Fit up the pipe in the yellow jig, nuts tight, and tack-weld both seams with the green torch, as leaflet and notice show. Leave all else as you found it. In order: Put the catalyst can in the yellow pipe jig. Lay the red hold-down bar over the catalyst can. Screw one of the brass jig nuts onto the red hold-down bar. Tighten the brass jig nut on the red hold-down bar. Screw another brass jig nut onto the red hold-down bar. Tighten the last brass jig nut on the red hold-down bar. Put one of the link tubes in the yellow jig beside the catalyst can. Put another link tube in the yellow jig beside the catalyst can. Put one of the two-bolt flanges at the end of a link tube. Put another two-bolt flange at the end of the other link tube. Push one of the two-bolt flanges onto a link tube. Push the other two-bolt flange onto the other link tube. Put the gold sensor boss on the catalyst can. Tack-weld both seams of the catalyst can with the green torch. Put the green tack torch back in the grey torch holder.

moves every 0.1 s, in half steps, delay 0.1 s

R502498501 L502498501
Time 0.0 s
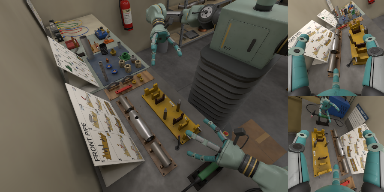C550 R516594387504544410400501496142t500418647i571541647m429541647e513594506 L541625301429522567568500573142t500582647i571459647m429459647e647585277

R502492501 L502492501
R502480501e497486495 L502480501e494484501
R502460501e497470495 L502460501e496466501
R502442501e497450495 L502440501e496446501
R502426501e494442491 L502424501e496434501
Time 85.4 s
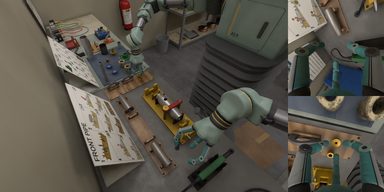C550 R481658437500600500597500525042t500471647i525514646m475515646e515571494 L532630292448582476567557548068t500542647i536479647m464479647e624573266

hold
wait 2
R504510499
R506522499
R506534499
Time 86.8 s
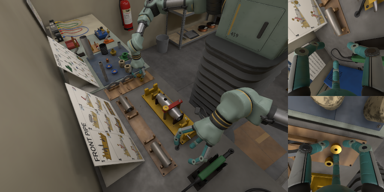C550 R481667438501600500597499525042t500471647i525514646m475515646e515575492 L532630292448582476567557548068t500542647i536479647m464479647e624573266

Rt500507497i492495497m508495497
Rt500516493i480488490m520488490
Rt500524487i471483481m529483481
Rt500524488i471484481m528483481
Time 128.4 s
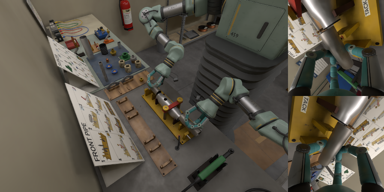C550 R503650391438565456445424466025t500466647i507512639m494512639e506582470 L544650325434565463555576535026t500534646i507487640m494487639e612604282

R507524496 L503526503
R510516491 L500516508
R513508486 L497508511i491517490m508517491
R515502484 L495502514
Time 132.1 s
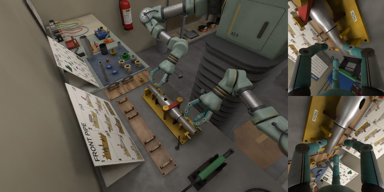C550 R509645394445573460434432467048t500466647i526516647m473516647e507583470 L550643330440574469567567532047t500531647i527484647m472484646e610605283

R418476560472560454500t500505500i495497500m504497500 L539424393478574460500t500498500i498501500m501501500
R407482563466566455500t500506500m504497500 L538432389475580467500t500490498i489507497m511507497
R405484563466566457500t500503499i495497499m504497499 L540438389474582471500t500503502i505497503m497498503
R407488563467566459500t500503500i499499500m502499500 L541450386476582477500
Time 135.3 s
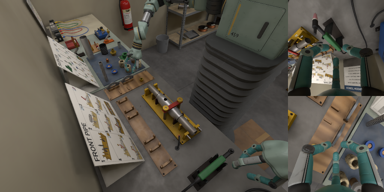C550 R470651433468589467443509581030t500477646i520511646m480511647e525566506 L572623275462592505545524414042t500529647i525486647m475486647e668564263

R490540484
R492538485
R495532487
R499520490
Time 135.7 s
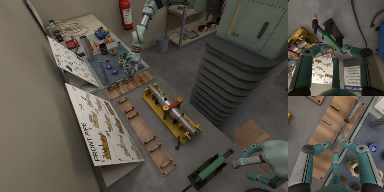C550 R468656432468589466443511581030t500477646i520511646m480511647e522568503 L572623275462592505545524414042t500529647i525486647m475486647e668564263

L504500499
hold
Rt500503500i497498500m504498500
R506500499t500504500i496498500m505498500
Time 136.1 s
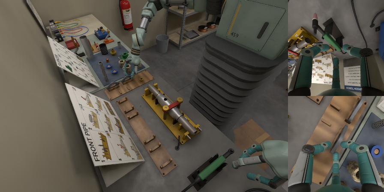C550 R467659430468589466443511581030t500477646i520511646m480511647e521569501 L572623275462592505545524414042t500529647i525486647m475486647e668564263

Rt500504500i496498500m505497500
Rt500504500i496498500m505497500
Rt500504500i496498500m505497500
Rt500504500i496498500m505497500
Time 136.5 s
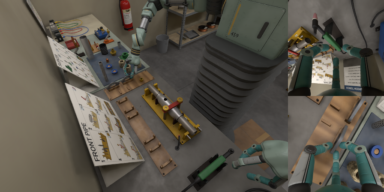C550 R466659430468589466443511581020t500482646i516509646m485509647e520570501 L572623275462592505545524414042t500529647i525486647m475486647e668564263

Rt500504500i496498500m505497499
Rt500502500i496498500m501499499
Rt500499500i496497500
Ri495497500
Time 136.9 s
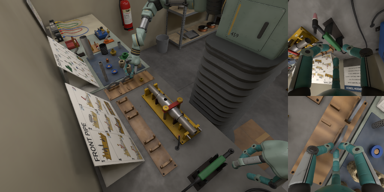C550 R467659430468589466443511581012t500485647i512507647m489507647e520570501 L572623275462592505545524414042t500529647i525486647m475486647e668564263

Ri495497500
Rt500506498i494496497m505497498
Rt500517492i483490488m518490489
Rt500525485i474484476m527484478
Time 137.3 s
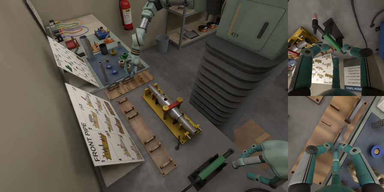C550 R466659430468589466443511581010t500483647i508506648m489506646e520570501 L572623275462592505545524414042t500529647i525486647m475486647e668564263

Rt500527483i473481474m528483475
Ri473482474
Rt500525484
hold
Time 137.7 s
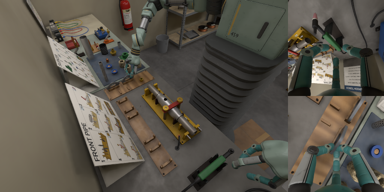C550 R466659430468589466443511581003t500487646i504505645m494505644e520570501 L572623275462592505545524414042t500529647i525486647m475486647e668564263

hold
R508486498
R508474498
R509454494
R517440485
R539434467500502502500
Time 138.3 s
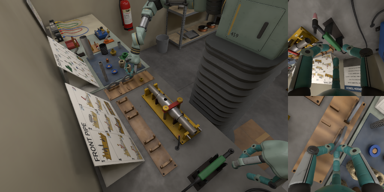C550 R466657430468589466443511581002t500487645i504505645m494506644e521569502 L572623275462592505545524414042t500529647i525486647m475486647e668564263

R568438452501502504500
R599462442504504507500e488498486
R619484439504506509500e487520483
R607500448502504510500e491542482
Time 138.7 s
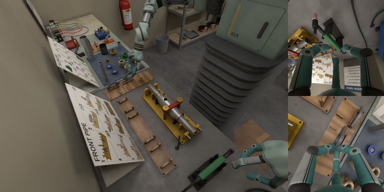C550 R474648425467588467443509582002t500487645i504505645m494505644e522566503 L572623275462592505545524414042t500529647i525486647m475486647e668564263

R578504464502504508500e504568491
R552504477e514578497
R537502484e521582501
R534502487500502502500e527588501
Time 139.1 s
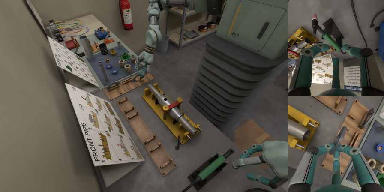C550 R487648418462587469445505583002t500487645i504505645m494505644e522574502 L572624275462592505545524414042t500529647i525486647m475486647e668564263

R532502488e531590498
R534502487501502504500e532592494
R532502488e533590492
R533504485501502504500e537596484
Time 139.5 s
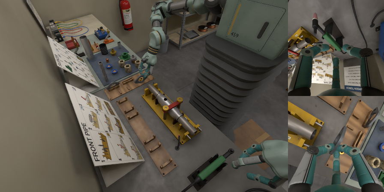C550 R492649416462587470445505583002t500487645i504505645m494505644e526587502 L572623275462592505545524414042t500529647i525486647m475486647e668564263

R542510479e547614474
R549516473500502502500e554624462
R548520471500502502500e551616458
R539518476e544592460
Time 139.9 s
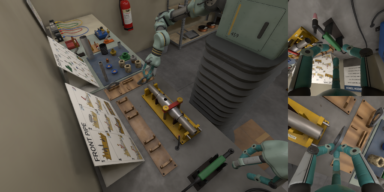C550 R497650413461587470445504584002t500487645i504505645m494505644e533603500 L572623275462592505545524414042t500529647i525486647m475486647e668564263

R527510483
R516504490
hold
hold
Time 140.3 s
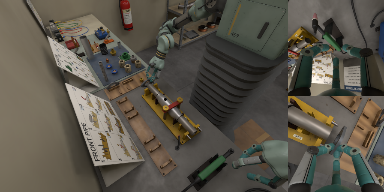C550 R502652410460587471446504584002t500487645i504505645m494505644e539614495 L572623275462592505545524414042t500529647i525486647m475486647e668564263

hold
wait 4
R505498495500498502500
R508498490501494504500e507516488
R509496485501492506500e512524483
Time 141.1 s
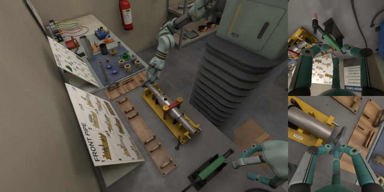C550 R502653410460587471446504584002t500487645i504505645m494505644e539615495 L572623275462592505545524414042t500529647i525486647m475486647e668564263

R511496485500492506500e516530482
R511496485e514528480
R511498487e514528480
R511498487e513528476
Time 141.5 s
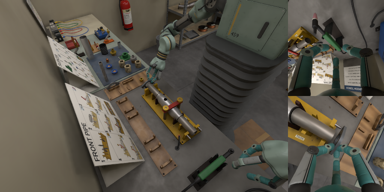C550 R502652408459586469443502582002t500487645i504505645m494505644e541619493 L572624275462592505545524414042t500529647i525486647m475486647e668564263

R511498487e513526476
R511498487e512526474
R512498489e511524477
Re508516482
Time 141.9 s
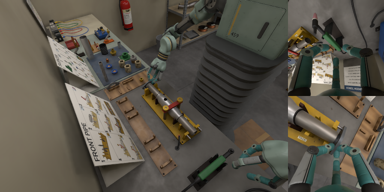C550 R504653406458585469442502582002t500487645i504505645m494505644e544623489 L572623275462592505545524414042t500529647i525486647m475486647e668564263

hold
hold
hold
hold
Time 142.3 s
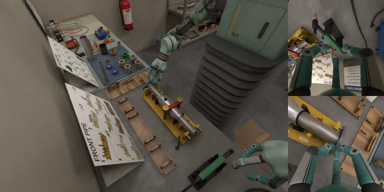C550 R504653405458585469442502582002t500488645i504505645m494505644e545626488 L572623275462592505545524414042t500529647i525486647m475486647e668564263

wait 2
Rt500513493i485490489m515490490
Rt500499500i499500500m501500500
Rt500498500i501501500m499501500
Rt500497500i502501500m498501500
Rt500496500i503501499m497501499
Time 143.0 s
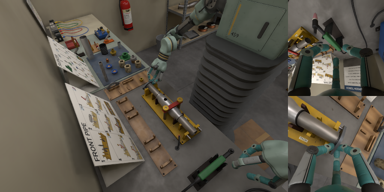C550 R504653405458585469443502582006t500486645i506507646m493507645e545626488 L572623275462592505545524414042t500529647i525486647m475486647e668564263

Rt500496500
Ri502500499
Rt500495501
Ri501500500m499500500
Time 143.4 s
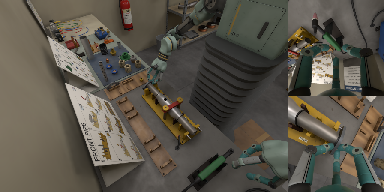C550 R504652405458585469443502582010t500485644i508508645m490508644e545626488 L572623275462592505545524414042t500529647i525486647m475486647e668564263

Rt500495502
Rt500494502
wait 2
R510492499t500494503e499502494
R515484502t500494503e500504494
R520474505t500494503e504508491
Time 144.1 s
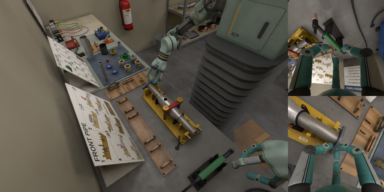C550 R504652406458585469443502582012t500483644i509508645m490508644e545626488 L572623275462592505545524414042t500529647i525486647m475486647e668564263

R521464509502500500500e497500495
R515448509502496501500t500502499i501500500m499500500e486498487
R506436509507490504500t500501499i509503501m493503501e488510468
R486444510517468510500t500500499i510503501m492503502e480504468
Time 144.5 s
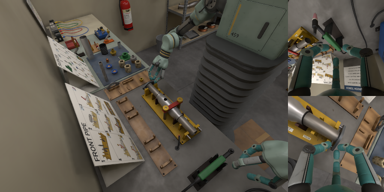C550 R506647407458585469442502582016t500478647i509508645m489508644e546626487 L572623275462592505545524414042t500529647i525486647m475486647e668564263

R466458511532444519500t500498500m493503502e470490481
R444476514544422526500i505502501e461472500
R433486519551408530500m497501501e460464506
R427492521553402532500e463466507
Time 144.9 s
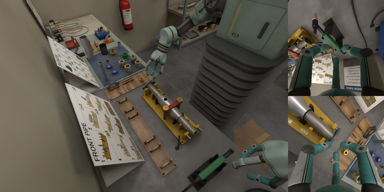C550 R502640408459586470425487565028t500477646i518511646m482511646e542625484 L572623275462592505545524414042t500529647i525486647m475486647e668564263

R425494521556398533500e466468504
R424496519556398533500e469472502
R424498517556396533500e470474497
R425502515555396531500e471478493
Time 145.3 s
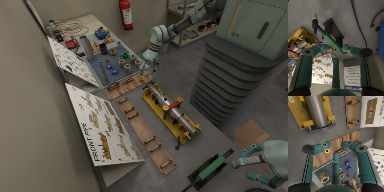C550 R490640412459587474409461513030t500477646i519512646m480512647e537620486 L572623275462592505545524414042t500529647i525486647m475486647e668564263

R425504513555396531500e472482488
R426510510555396529500e473484484
R426512508557394529500e472484478
R427516506556394527500e470486472
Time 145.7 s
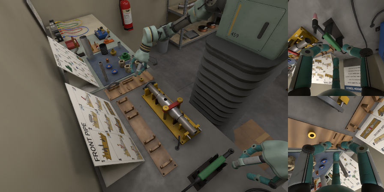C550 R478641414459588477426453453030t500477646i519512646m480512647e532616486 L572624275462592505545524414042t500529647i525486647m475486647e668564263

R427520504556394527500
R426524500556394525500
R428524500558394525500
R430524499556396525500
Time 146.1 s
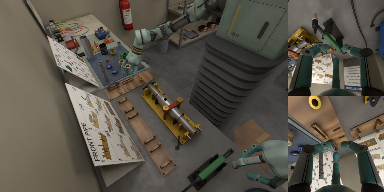C550 R466644415459589480471466410030t500477646i519512646m480512647e528613483 L572623275462592505545524414042t500529647i525486647m475486647e668564263

R434524498553402524500
R442522498547414521500
R452516500539428517500
R467510500530446513500
